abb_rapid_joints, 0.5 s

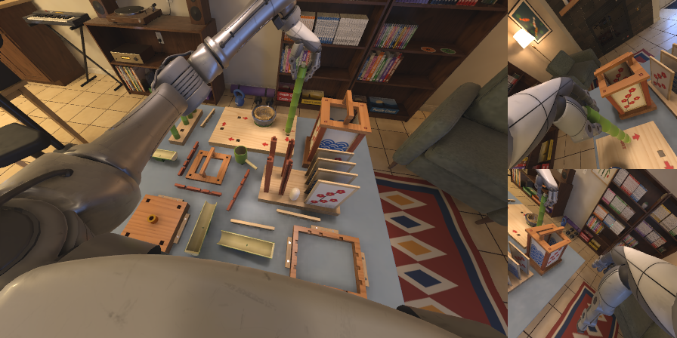R joints 8 93 30 128 96 -86 34, 472 -440 416, 0 0 -100, 99 17 0, 104, tips 9 -10 133, 25 112 135, 6 113 135, -11 113 131. L joints 79 23 -35 69 82 -86 -25, 743 -22 302, -1 0 -100, -19 98 0, 20, tips 15 -31 134, 25 -67 135, 7 -68 135, -11 -61 131. Torso joints 691. Base. Head 12 55. Camera 126 12 599, 56 12 -82, 21 -98 0
T_ROB_R: MoveAbsJ [8.3,92.8,29.9,128.1,96.1,-86.1,33.5], vmax, fine, tool0;
T_ROB_R: g_MoveTo 103.7;
T_ROB_R: Set_thumb [8.7,-10.1,133.0];
T_ROB_R: Set_index [24.9,112.3,134.9];
T_ROB_R: Set_middle [6.5,112.7,135.3];
T_ROB_R: Set_ring [-11.4,113.2,131.3];
T_ROB_L: MoveAbsJ [78.8,22.5,-35.0,68.7,82.3,-86.2,-24.6], vmax, fine, tool0;
T_ROB_L: g_MoveTo 20.1;
T_ROB_L: Set_thumb [15.4,-31.0,133.7];
T_ROB_L: Set_index [25.5,-66.9,135.3];
T_ROB_L: Set_middle [6.8,-67.7,135.5];
T_ROB_L: Set_ring [-11.1,-61.0,131.4];
Set_torso [691.3];
Set_base [0.0,0.0,0.0];
Set_head [11.9,55.0];

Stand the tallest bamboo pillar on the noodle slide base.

T_ROB_R: Set_thumb [8.8,-9.9,133.1];
T_ROB_R: Set_index [24.9,112.2,134.9];
T_ROB_R: Set_middle [6.5,112.7,135.4];
T_ROB_R: Set_ring [-11.4,113.0,131.4];
T_ROB_L: MoveAbsJ [78.5,22.4,-35.0,68.8,82.0,-85.6,-24.2], vmax, fine, tool0;
T_ROB_L: g_MoveTo 5.6;
T_ROB_L: Set_thumb [17.4,-55.1,125.9];
T_ROB_L: Set_index [22.8,-51.7,130.5];
T_ROB_L: Set_middle [6.4,-58.3,132.0];
T_ROB_L: Set_ring [-11.1,-61.5,131.4];
Set_head [12.0,55.0];
